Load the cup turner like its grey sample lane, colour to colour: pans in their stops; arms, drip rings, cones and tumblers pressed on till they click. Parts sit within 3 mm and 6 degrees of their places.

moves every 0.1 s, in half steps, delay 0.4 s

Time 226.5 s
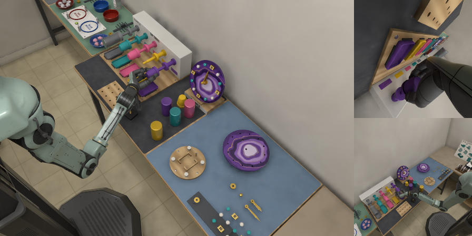C556 R471777510577501563440534572040t519526648i532584650m507585649r487552567e404776378

Rt500491500i499509501m501509500r500498505
Rt500491501i499512501m501512501r500499506
Rt500495500i499507500m501507500r500499506
Ri500502500m501502500r500499506
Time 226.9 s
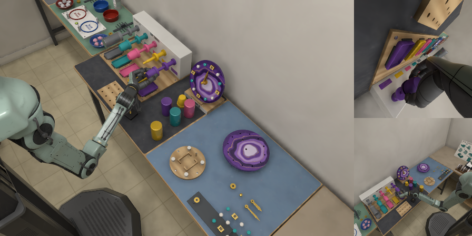C556 R471777509578501563440534573043t519524648i532586649m507588649r487552567e404776378

Ri500499500m501498500r500498505
R494500495t500501500r500498504
R481500486r500499503
R468498473
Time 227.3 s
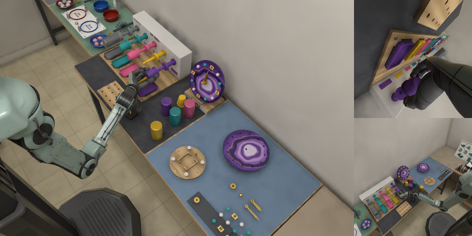C556 R471777509578501563440534573061t519516648i531596650m508598649r487550575e404776378

R459494462499500504500
R462486454499500514500
R480470450498504526500
R504460451497508538500
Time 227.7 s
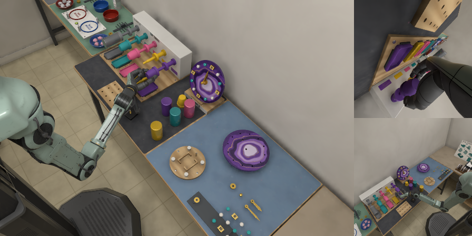C556 R467777506577501563440534573059t519517648i531595650m508596650r487548580e401777374

R526456449494512548500
R540460450490516550500
R554468455487520550500
R565480463486524549500
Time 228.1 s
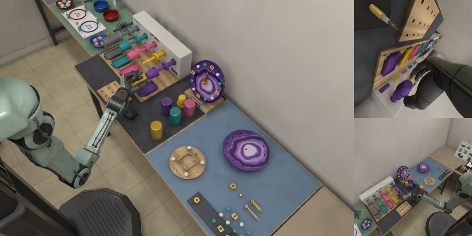C556 R462772495577517561437524574059t519517648i531595650m508596650r487548580e398777368

R577492470485526546500
R584502478485528544500
R588508486485532544500
R589512494485534544500
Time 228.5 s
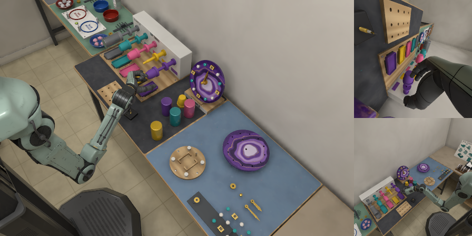C556 R473767485572550548442507581059t519517648i531595650m508596650r487548580e406776376

R587516500486534542500
R582520504490534540500
R577524507490534540500
R567526507492532537500
